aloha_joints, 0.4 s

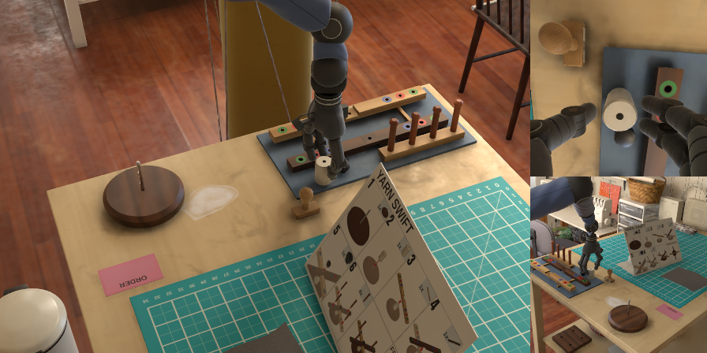R joints 111 12 -127 91 -57 20 -27, 823 -6 969, 0 0 -100, -97 -26 0, 53, tips 0 -38 176, 15 37 178, -15 37 178. Torso joints 742. Base. Camera 2104 -316 2163, -72 9 -69, 15 99 -2
[1.942, 0.209, -2.218, 1.584, -1.003, 0.349, -0.471, 0.35, 0.000, -0.038, 0.176, 0.015, 0.037, 0.178, -0.015, 0.037, 0.178, 0.742, 0.000, 0.000, 0.000]

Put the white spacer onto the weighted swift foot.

[1.935, 0.209, -2.219, 1.585, -0.998, 0.339, -0.469, 0.12, 0.000, -0.019, 0.173, 0.015, 0.021, 0.176, -0.015, 0.021, 0.176, 0.742, 0.000, 0.000, 0.000]
